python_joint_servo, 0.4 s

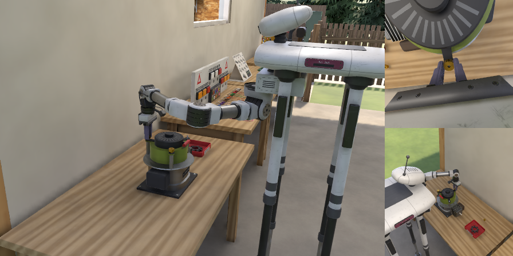R joints -66 94 86 100 85 92 142, 735 136 232, 0 -1 -100, -6 100 -1, 23. Torso joints 668. Base. Camera -16 1576 850, 32 -89 -33, -94 -35 3
arm.servo_j([-1.152, 1.637, 1.508, 1.753, 1.491, 1.613, 2.472])
arm.gripper.move(0.023)
torso.move(0.668)
base.move(0.000, 0.000, 0.000)

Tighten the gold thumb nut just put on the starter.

arm.servo_j([-1.154, 1.634, 1.503, 1.755, 1.500, 1.616, 2.790])
arm.gripper.move(0.033)
